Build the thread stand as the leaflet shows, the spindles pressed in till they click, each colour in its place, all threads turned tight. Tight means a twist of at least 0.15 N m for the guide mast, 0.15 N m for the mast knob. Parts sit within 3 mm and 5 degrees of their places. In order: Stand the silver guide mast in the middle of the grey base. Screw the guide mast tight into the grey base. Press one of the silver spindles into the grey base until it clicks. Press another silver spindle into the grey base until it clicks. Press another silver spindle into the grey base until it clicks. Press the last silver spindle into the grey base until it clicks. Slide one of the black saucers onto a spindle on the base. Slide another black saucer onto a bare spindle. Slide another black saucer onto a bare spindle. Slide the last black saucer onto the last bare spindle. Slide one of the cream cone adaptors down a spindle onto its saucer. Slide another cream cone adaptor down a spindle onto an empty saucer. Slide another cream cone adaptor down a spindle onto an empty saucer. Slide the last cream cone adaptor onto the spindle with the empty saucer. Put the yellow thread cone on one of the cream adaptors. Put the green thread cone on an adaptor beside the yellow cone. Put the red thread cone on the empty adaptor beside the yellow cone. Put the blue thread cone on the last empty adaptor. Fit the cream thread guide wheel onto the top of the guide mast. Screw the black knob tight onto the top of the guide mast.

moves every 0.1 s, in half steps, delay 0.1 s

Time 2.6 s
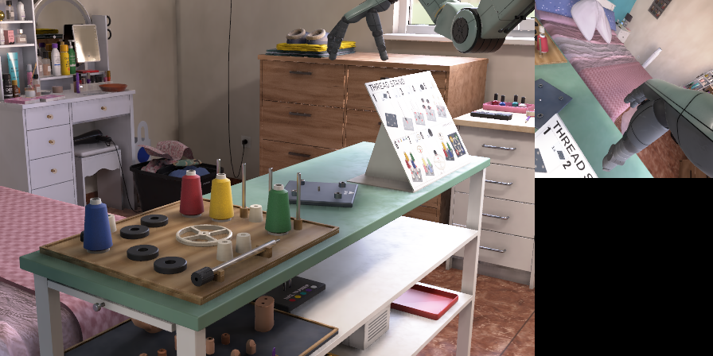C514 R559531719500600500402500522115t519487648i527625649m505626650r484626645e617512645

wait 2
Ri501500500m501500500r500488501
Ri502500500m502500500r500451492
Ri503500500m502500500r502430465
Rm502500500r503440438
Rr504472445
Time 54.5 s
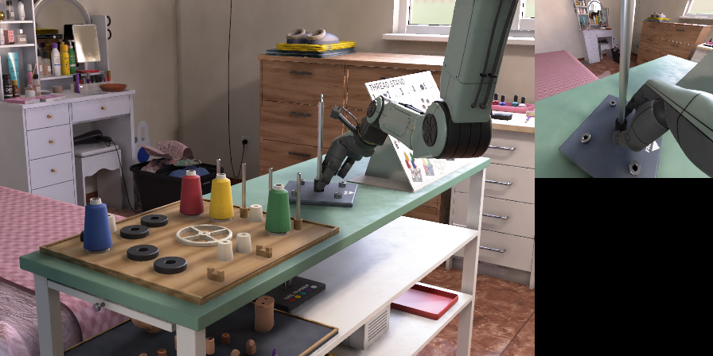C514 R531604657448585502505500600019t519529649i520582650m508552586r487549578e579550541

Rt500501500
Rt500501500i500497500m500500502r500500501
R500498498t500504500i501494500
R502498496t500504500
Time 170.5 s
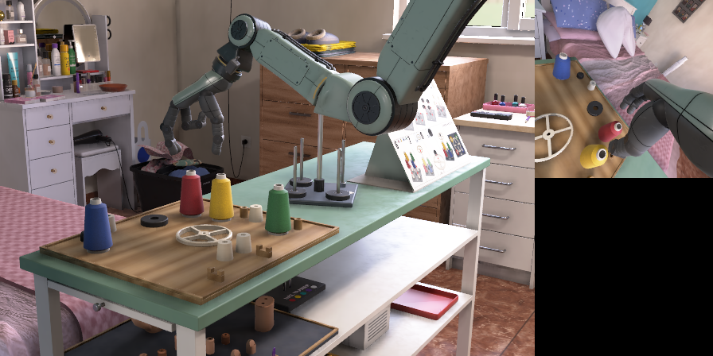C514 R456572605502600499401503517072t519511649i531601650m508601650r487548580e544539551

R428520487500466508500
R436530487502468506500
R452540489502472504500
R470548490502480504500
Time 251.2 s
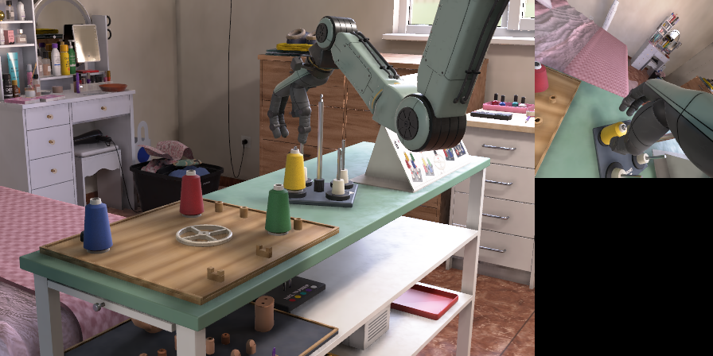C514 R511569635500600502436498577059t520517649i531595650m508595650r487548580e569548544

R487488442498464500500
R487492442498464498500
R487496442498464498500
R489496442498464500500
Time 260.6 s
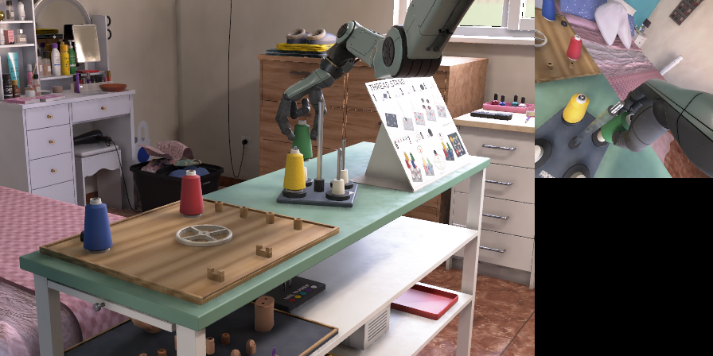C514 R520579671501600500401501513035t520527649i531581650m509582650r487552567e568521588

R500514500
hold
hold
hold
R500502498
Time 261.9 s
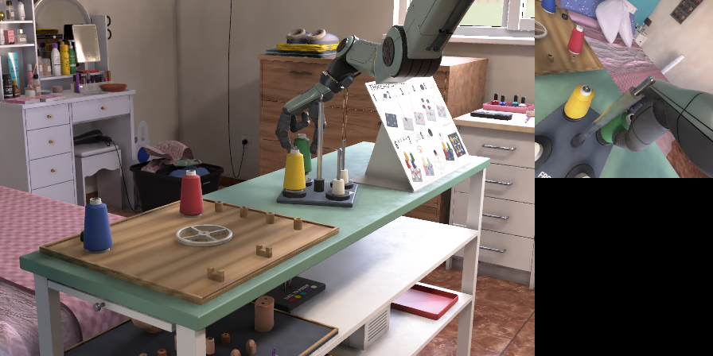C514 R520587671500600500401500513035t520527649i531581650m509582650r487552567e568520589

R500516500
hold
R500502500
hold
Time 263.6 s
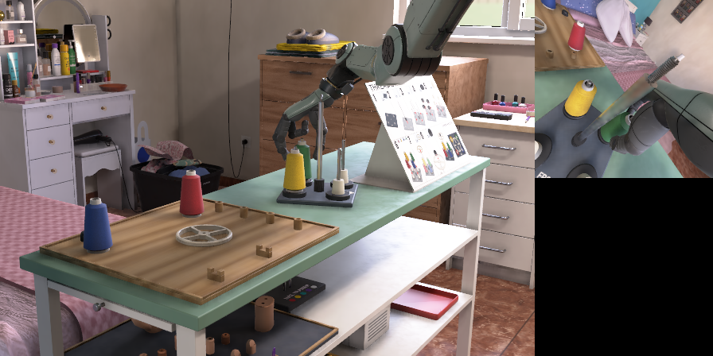C514 R520589671500600500401500513058t520517649i531594650m508594650r487550574e568520589

R500496498r500498505
R500474498r500499503
R498450500
R488432502498502500500
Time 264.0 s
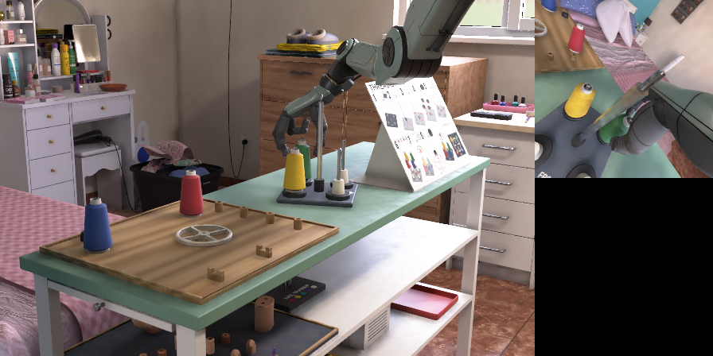C514 R519583671500600501401500513058t520517649i530595650m508595650r487549579e568521588

R472428498496506498500
R448436485496510498500
R426450467496514498500
R419466449498516498500
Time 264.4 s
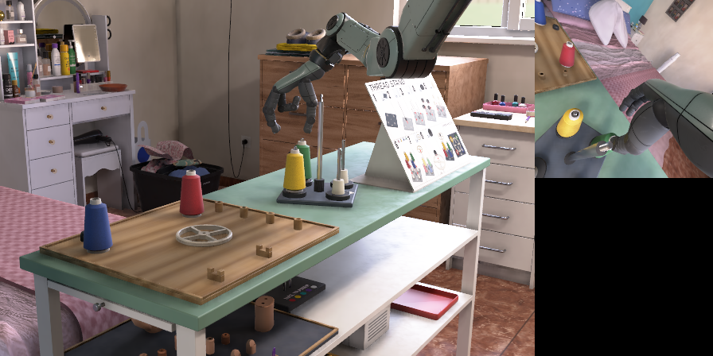C514 R506568666502600498402502522058t520517649i530595650m508595650r487549579e563522586

R419480437500516498500
R423490429500518500500
R427492427500518500500
R429496425500518500500
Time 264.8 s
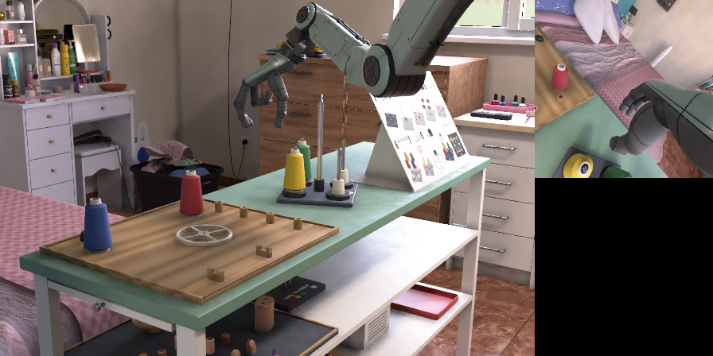C514 R491566652502600498406503533058t520517649i530595650m508595650r487549579e556531573

R429500423500518502500
R431502421502518502500
R433502421502518502500
R437506423502516502500
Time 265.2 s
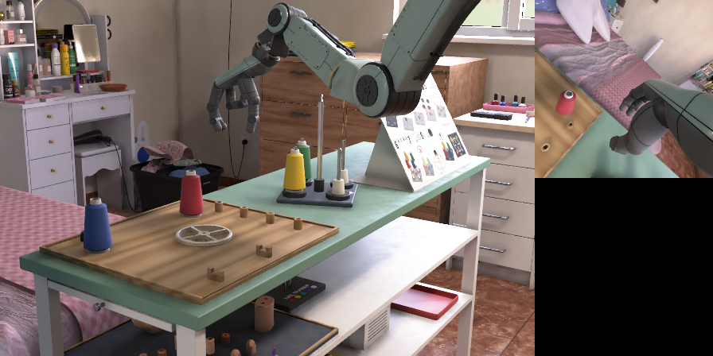C514 R476566635501600499412501547058t520517649i530595650m508595650r487549579e552537560

R441512427502514502500
R449516433502514502500
R455520441500512502500
R463524450500508500500
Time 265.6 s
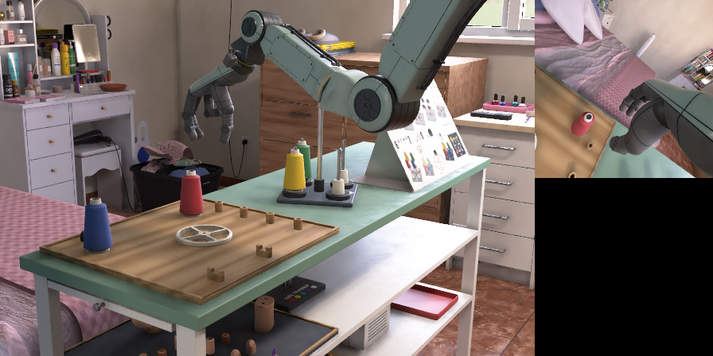C514 R464569620500600501417499556058t520517649i530595650m508595650r487549579e549541549

R471530460500506500500
R482532472
R490528486
R496518494500500500500
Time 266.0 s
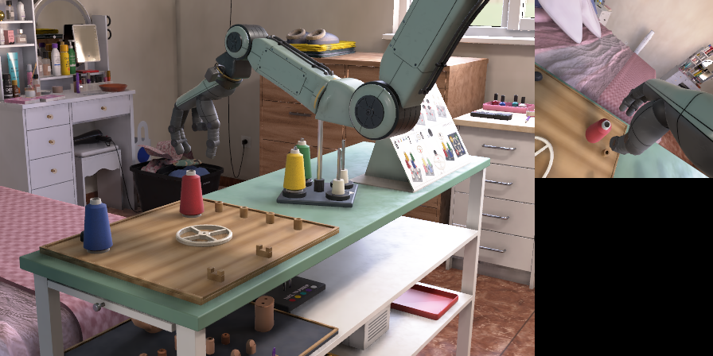C514 R459576613500600501419500559058t520517649i530595650m508595650r487549579e549543545

hold
hold
hold
R496518492
R490536486
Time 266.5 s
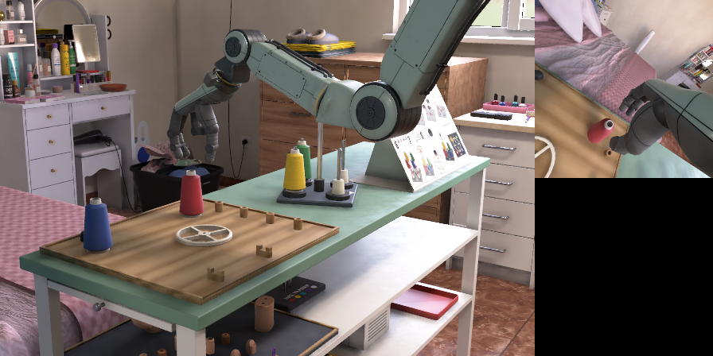C514 R459577613500600501419499559058t520517649i530595650m508595650r487549579e549543544

R488546486
R492546490
R496542494
R500536498
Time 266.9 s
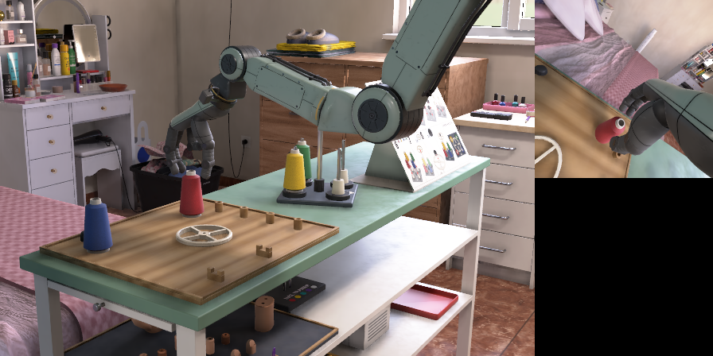C514 R457587610500600500419500559058t520517649i530595650m508595650r487549579e550544543

R500530500
R500522500
R500512500
hold
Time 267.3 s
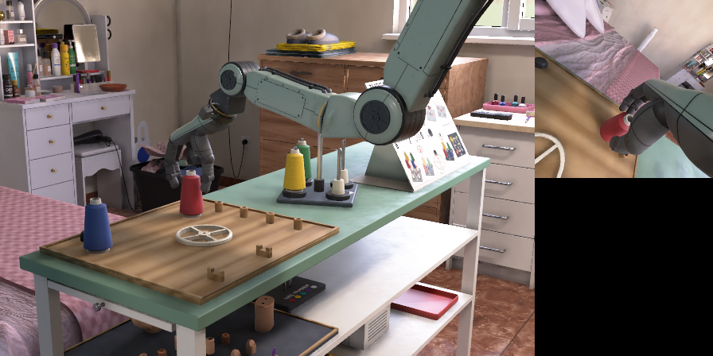C514 R457593610500600500419500559058t520517649i530595650m508595650r487549579e551544542

hold
hold
R500502500t500504500i500496500m500496500
R500504498t500505500i500495500m500494500
Rt500505500i500494500
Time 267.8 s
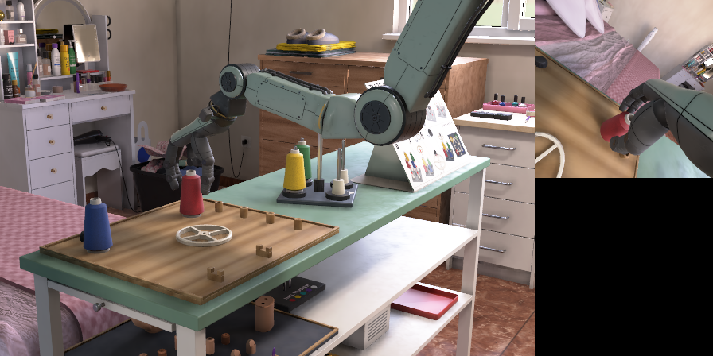C514 R457594610500600501419500559055t520519649i530593650m508593650r487549579e551544542

Rt500505500i500494500m500494500
Rt500504500i500494500m500494500
Rt499504500i500494500m500494500
Rt499504500i500493500m500494500
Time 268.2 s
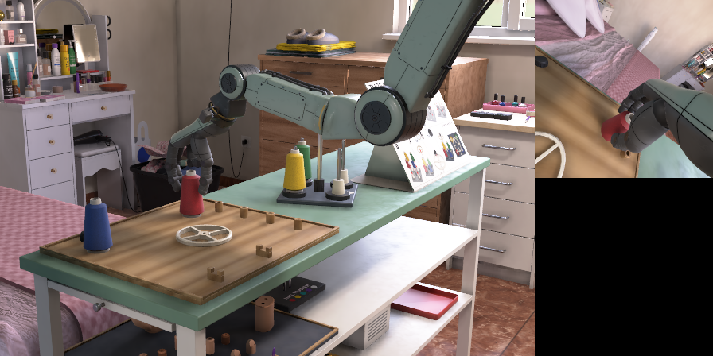C514 R457594610500600501419500559041t520524649i530585650m508585650r487549579e551544542

Rt500505500i500493500m500494500
Rt500502499i500498499m500499499
Rt501507499i500497499m500498499r500500499
Rt501512498i499496499m500496498r500500496
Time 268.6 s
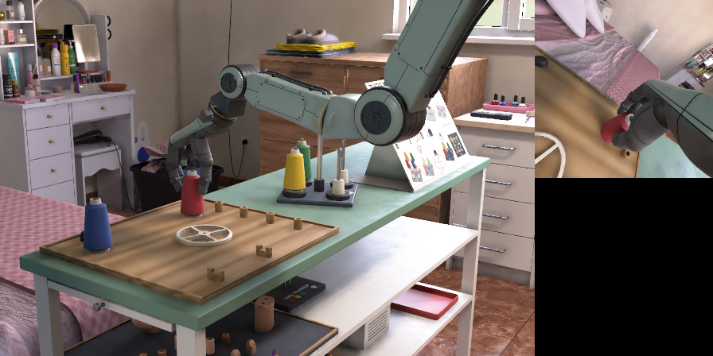C514 R457594610500600501419500559037t519526649i531582650m508582650r487549579e551544542

Rt501514497i499494498m500494498
Ri499493498r500500496
Rt501514497i499491498m499492498r500500497
Rr500500497
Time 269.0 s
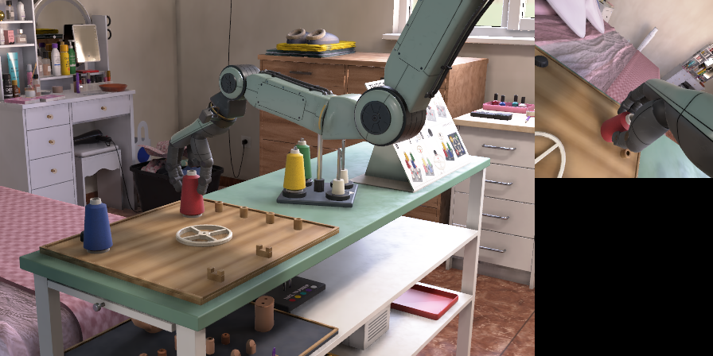C514 R457594610500600501419500559035t519527648i531582650m508581650r487549574e551544542

Rr500501497
R500496500
R500480500r500501497
R502460502500502500500
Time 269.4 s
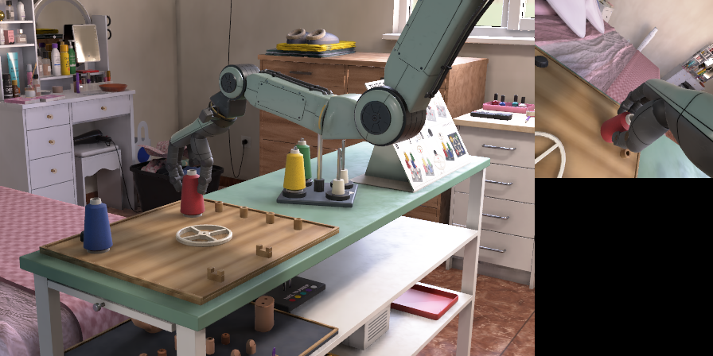C514 R457591610500600501419500559035t520527649i531581650m508581650r487550570e551544542

R514446508500506500500r500501497
R530440514500512502500
R552440519500522502500
R570442527500528500500r500501499
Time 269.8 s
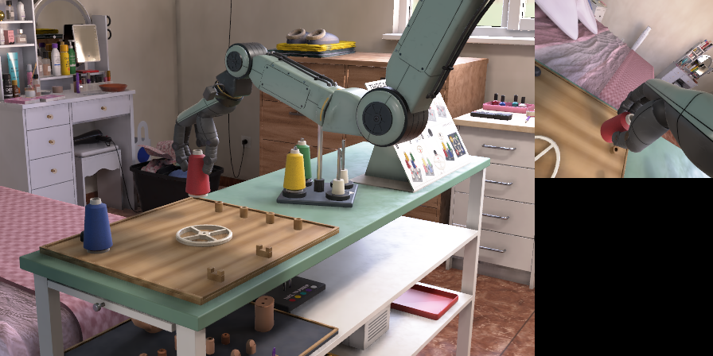C514 R464580613499600501425498567035t520527649i531581650m508581650r487551568e553545542

R580446529498532498500
R586452531498536498500
R590458533498536498500
R592460531498536496500
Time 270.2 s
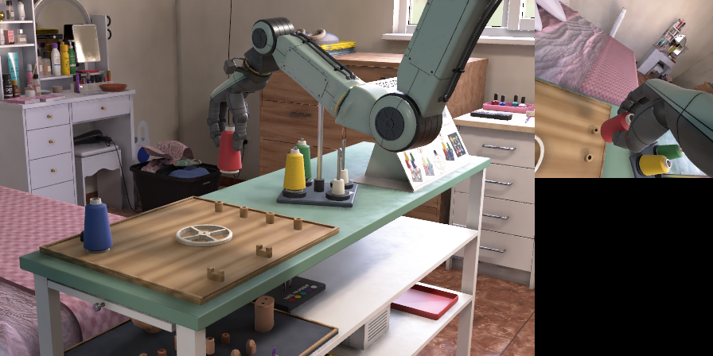C514 R482569620498600500445499584035t520527649i531581650m508581650r487552567e559547541

R590462529500538496500
R590464529500538498500
R590466529500536498500
R588466529500536498500
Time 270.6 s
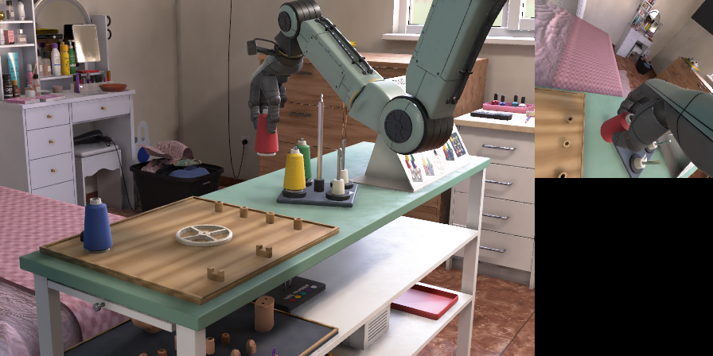C514 R503561626499600500471499596035t520527649i531581650m508581650r487552567e563548541

R588468527500536498500
R588470527500536498500
R588474529500538498500
R586478531500538498500
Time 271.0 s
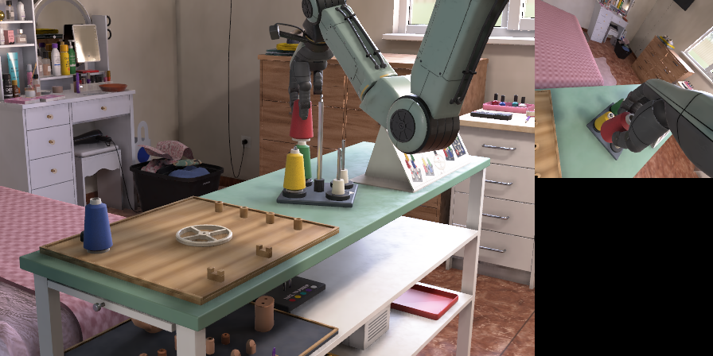C514 R522554632499600501499499600035t520527649i531581650m508581650r487552567e566548543

R578486531500534498500
R570496531500530498500
R554512531500524498500
R534526530500518498500
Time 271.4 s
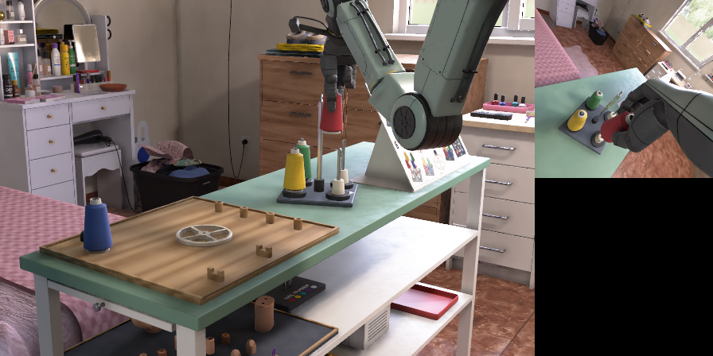C514 R538554640499600500523500597035t520527649i531581650m508581650r487552567e568547546

R516534518500510498500
R504532506
R500520498
R500506498
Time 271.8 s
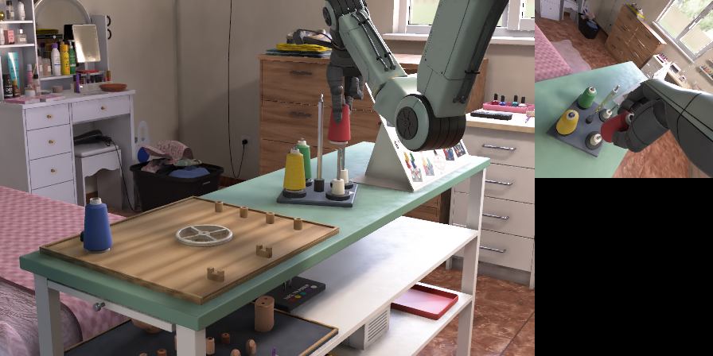C514 R540560641500600500526500597035t520527649i531581650m508581650r487552567e569548545

hold
hold
R500502502500500498500
R500504502
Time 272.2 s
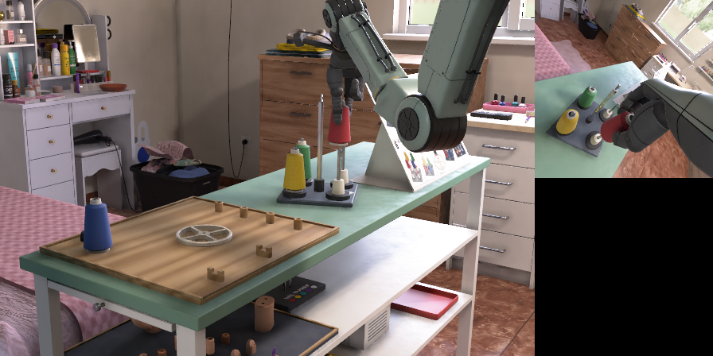C514 R540560641500600500526500597035t520527649i531581650m508581650r487552567e569548545

R500504502
R502506502500500498500
R502518500
R500532500
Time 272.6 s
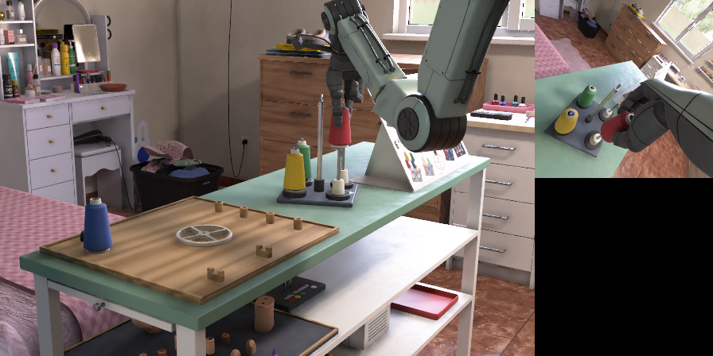C514 R540563642501600500525499597035t520527649i531581650m508581650r487552567e569548544

R500544500
R500552500
R500554500
R500548500
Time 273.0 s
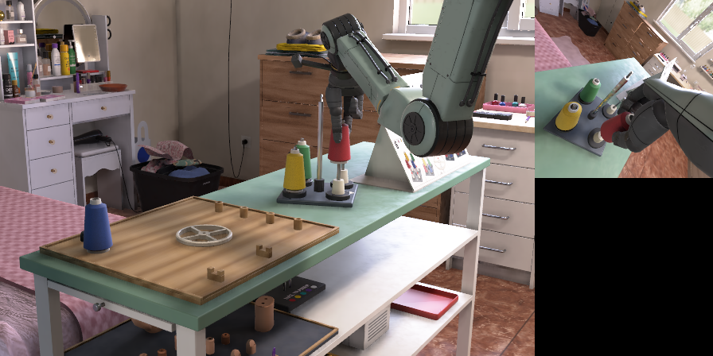C514 R540574642502600500526500597035t520527649i531581650m508581650r487552567e571550540

R500538498
R500528498
R500514500
R500504500
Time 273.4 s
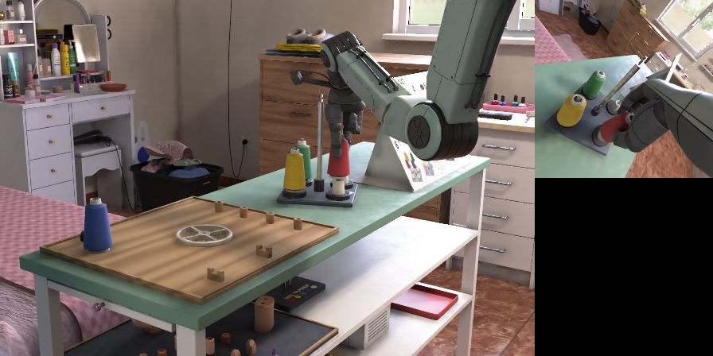C514 R540580642501600500525499597035t520527649i531581650m508581650r487552567e572550538

Rt500514497m501493497
hold
hold
R502502500
